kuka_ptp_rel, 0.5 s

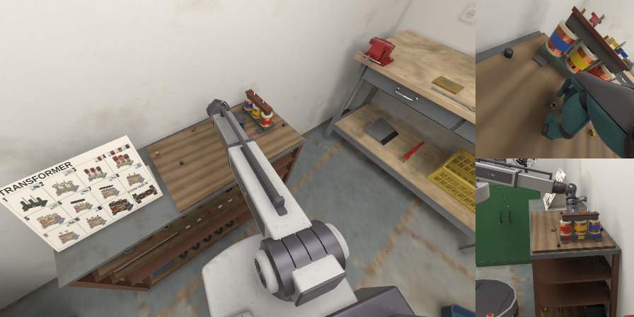R joints -2 78 193 -38 -73 87, 749 -82 23, 0 0 -100, 25 -97 0, 20, tips 17 21 105, 17 75 105, 7 37 87, -9 31 79, -18 32 70. Torso joints 689. Base. Camera 22 149 837, 54 -18 -82, -32 -95 0

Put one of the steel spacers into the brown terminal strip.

PTP_REL {A1 -0.06, A2 -0.59, A3 2.0, A4 -0.12, A5 0.43, A6 0.43}
GRIP(9.2)
SET_thumb({thumb_x 0.3, thumb_y 5.2, thumb_z -1.2})
SET_index({index_x 0.4, index_y -5.2, index_z -0.9})
SET_middle({middle_x 0.0, middle_y -0.5, middle_z -1.0})
